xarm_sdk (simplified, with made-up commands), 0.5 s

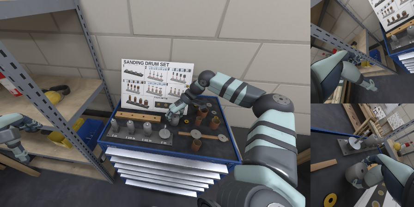R 468 -294 53, -1 0 -100, 14 99 0, 44, tips 13 12 104, 20 68 105, 5 68 105, -9 34 52. L 399 197 273, 1 -1 -100, -100 0 -1, 81, tips 13 10 103, 18 -89 104, 3 -89 105, -11 -90 102. Base. Camera 131 -34 549, 67 -29 -68, -39 -92 0
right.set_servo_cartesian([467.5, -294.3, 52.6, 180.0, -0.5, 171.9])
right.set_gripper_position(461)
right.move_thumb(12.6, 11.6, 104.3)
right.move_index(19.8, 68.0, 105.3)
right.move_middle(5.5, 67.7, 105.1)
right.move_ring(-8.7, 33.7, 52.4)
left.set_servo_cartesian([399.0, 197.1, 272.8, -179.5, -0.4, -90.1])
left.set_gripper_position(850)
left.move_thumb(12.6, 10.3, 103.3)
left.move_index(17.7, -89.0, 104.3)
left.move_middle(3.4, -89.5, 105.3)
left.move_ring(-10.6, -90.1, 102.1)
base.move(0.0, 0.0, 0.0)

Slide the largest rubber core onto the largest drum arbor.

right.set_servo_cartesian([438.1, -250.0, 141.9, 180.0, -0.3, 163.6])
right.set_gripper_position(303)
right.move_thumb(13.5, 26.0, 102.4)
right.move_index(19.7, 59.8, 104.6)
right.move_middle(5.5, 60.0, 104.1)
right.move_ring(-8.7, 34.2, 48.8)
left.set_servo_cartesian([398.1, 197.3, 272.8, -179.4, -0.4, -90.1])
base.move(0.0, -0.1, 0.0)
